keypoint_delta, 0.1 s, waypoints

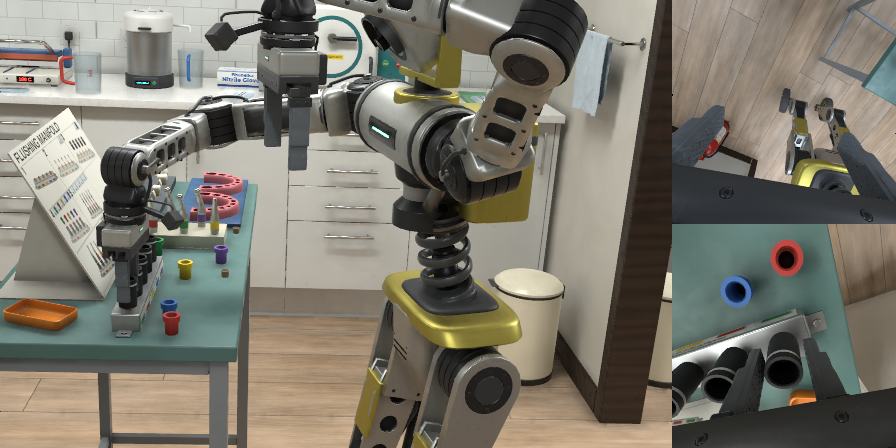R -319 562 1351, 0 100 0, -5 0 -100, 38. L -51 236 1029, 0 100 0, -30 0 95, 110. Base. Camera 626, 1 30 95, 100 -5 0

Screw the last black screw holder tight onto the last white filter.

R500499501494500461506501538 L499500501 B500500499
